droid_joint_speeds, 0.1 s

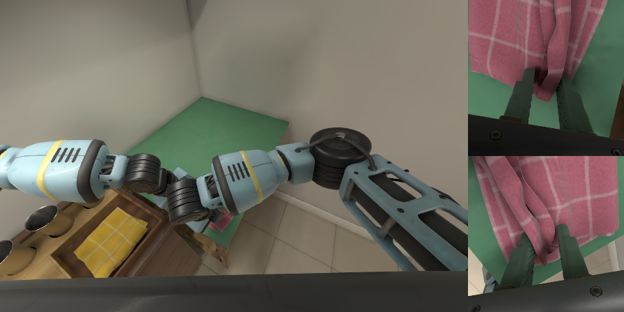R joints 106 -3 -103 102 66 -97 55, 381 48 28, 26 -21 -94, 75 -57 34, 25. L joints 117 46 -116 122 70 -47 -48, 430 133 28, 16 -34 -93, -74 58 -34, 25. Torso joints 414. Base. Camera 188 -1 518, 66 -1 -75, -2 -100 0

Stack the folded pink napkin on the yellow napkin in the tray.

[-0.11, 0.22, 0.22, 0.05, 0.17, 0.26, -0.19, 0.77, 0.14, -0.18, -0.04, -0.09, 0.44, -0.42, -0.08, 0.77, 0.000, 0.000, 0.000, 0.00]
